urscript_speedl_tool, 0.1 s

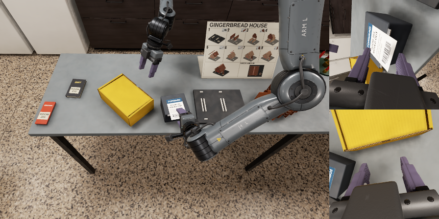R -66 663 661, -28 93 -25, -68 0 74, 62. L 94 722 441, -19 57 80, 13 82 -56, 52. Base. Camera 1678, 3 83 55, 100 -3 0

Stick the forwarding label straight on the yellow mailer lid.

speedl(in_tool([0.000, 0.000, 0.000, 0.00, 0.00, 0.00]), a=5) # right
rq_move(86) # right
speedl(in_tool([-0.002, -0.003, 0.030, 0.00, 0.00, 0.00]), a=5) # left
rq_move(114) # left
set_base([0.000, 0.000, 0.00])
